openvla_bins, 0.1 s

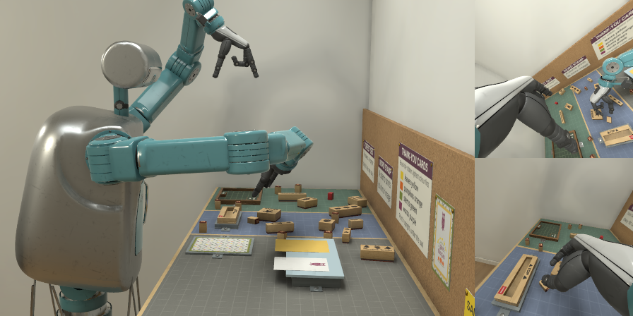R 57 94 1498, -54 80 27, 25 -15 96, 14, tips 15 26 124, 15 67 125, 6 44 74. L -4 -242 1517, 0 99 16, -99 3 -17, 72, tips 15 12 123, 16 -106 124, 6 -43 74. Base. Camera 1276, 0 -99 -16

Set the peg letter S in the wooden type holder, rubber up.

132 135 125 132 149 138 37 128 128 128 128 128 128 128 128 128 128 128 128 128 128 128 190 128 128 128 128 128 128 128 128 128 128 128 128
